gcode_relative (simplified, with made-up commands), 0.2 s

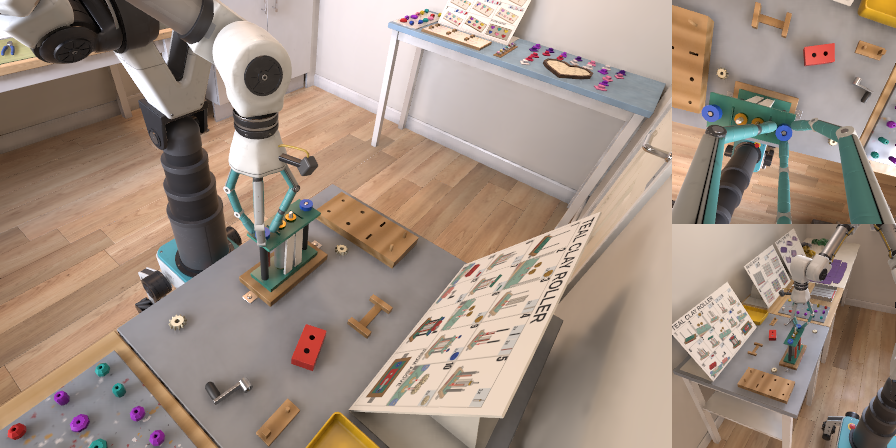R 471 -141 154, 0 0 -100, -24 -97 0, 26, tips 0 -20 198, 17 9 199, -17 9 199. Base. Camera 835 -450 637, -41 60 -69, 76 64 10

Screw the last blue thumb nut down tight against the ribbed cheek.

G91 G1 X0.1 Y-0.2 Z0.5 A0.0 B0.0 C1.3 S29.2
M100 (index) 1.0 0.6 -0.1
